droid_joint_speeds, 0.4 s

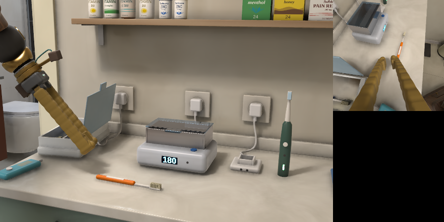R joints -51 26 113 -58 42 -69, 691 518 83, 57 -19 -80, -28 -96 3, 18. Camera 582 -463 399, 31 92 -23, 95 -31 1

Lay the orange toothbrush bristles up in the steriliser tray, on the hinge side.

[0.00, 0.17, -0.07, -0.23, 0.46, 0.69, 0.87]
